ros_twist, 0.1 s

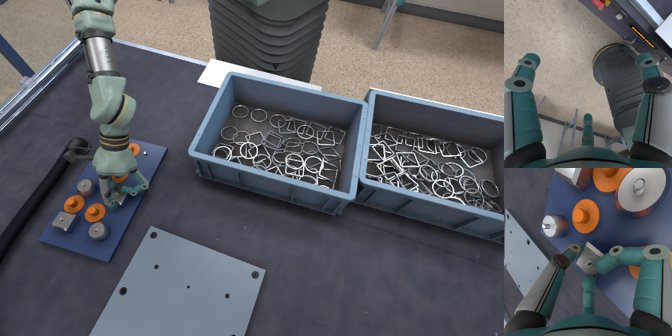R 335 -836 30, 28 -51 -81, -39 71 -59, 17, tips 0 -12 152, 17 9 108, -16 11 108. L 481 106 257, 0 0 -100, 0 -100 0, 142, tips 0 82 147, 71 -41 147, -71 -41 147. Base. Camera 755 -760 666, -36 33 -87, 67 74 0

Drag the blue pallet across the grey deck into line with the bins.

right_twist: {linear: {x: -0.036, y: 0.078, z: -0.003}, angular: {x: 0.00, y: 0.01, z: 0.06}}
right_gripper: {position: 0.018}
right_thumb: {thumb_x: 0.000, thumb_y: 0.006, thumb_z: -0.010}
right_index: {index_x: 0.000, index_y: 0.000, index_z: 0.000}
right_middle: {middle_x: -0.011, middle_y: -0.012, middle_z: 0.005}
left_twist: {linear: {x: 0.000, y: 0.000, z: 0.000}, angular: {x: 0.00, y: 0.00, z: 0.00}}
left_gripper: {position: 0.142}
left_thumb: {thumb_x: 0.000, thumb_y: 0.000, thumb_z: 0.000}
left_index: {index_x: 0.000, index_y: 0.000, index_z: 0.000}
left_middle: {middle_x: 0.000, middle_y: 0.000, middle_z: 0.000}
cmd_vel: {linear: {x: 0.000, y: 0.000}, angular: {z: 0.00}}
